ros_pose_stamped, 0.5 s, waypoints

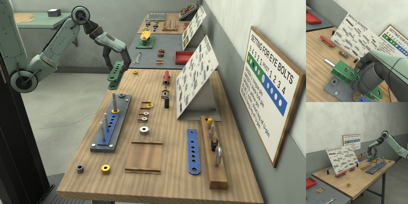R 399 230 197, -1 2 -100, 97 22 0, 34, tips 20 28 148, 28 81 150, 5 81 150, -16 81 145. Base. Camera 846 -732 626, -24 83 -50, 96 27 -1
pose: {position: {x: 0.3994, y: 0.2302, z: 0.1969}, orientation: {x: -0.623, y: -0.782, z: -0.007, w: 0.011}}
gripper: {position: 0.0337}
thumb: {thumb_x: 0.0197, thumb_y: 0.0283, thumb_z: 0.1484}
index: {index_x: 0.0282, index_y: 0.0809, index_z: 0.1502}
middle: {middle_x: 0.0054, middle_y: 0.0812, middle_z: 0.1499}
ring: {ring_x: -0.0161, ring_y: 0.0809, ring_z: 0.1452}
base: {forward: 0.0000, left: 0.0000, turn_left: 0.000}

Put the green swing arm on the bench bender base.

pose: {position: {x: 0.3979, y: 0.2292, z: 0.1884}, orientation: {x: -0.621, y: -0.784, z: -0.006, w: 0.013}}
gripper: {position: 0.0190}
thumb: {thumb_x: 0.0205, thumb_y: 0.0663, thumb_z: 0.1345}
index: {index_x: 0.0271, index_y: 0.0581, index_z: 0.1427}
middle: {middle_x: 0.0058, middle_y: 0.0710, middle_z: 0.1464}
ring: {ring_x: -0.0157, ring_y: 0.0752, ring_z: 0.1436}
